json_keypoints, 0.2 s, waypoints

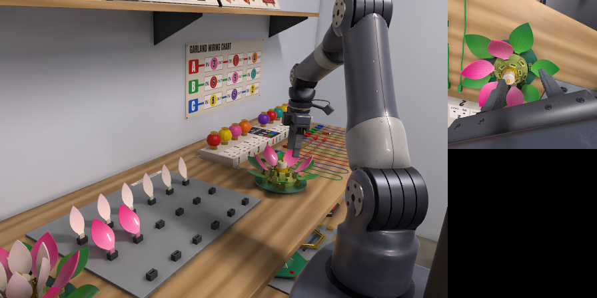R 387 -358 138, 3 4 -100, -60 80 1, 61. Base. Camera -26 664 525, 51 -79 -34, -83 -56 4
{"arm": {"points": [383.5, -362.5, 257.8, 411.6, -390.1, 137.4, 362.6, -325.6, 138.5]}, "base": [0.0, 0.0, 0.000]}

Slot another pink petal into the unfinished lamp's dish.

{"arm": {"points": [403.8, -313.0, 265.4, 437.8, -332.6, 145.0, 374.3, -282.4, 146.1]}, "base": [0.0, 0.1, 0.001]}
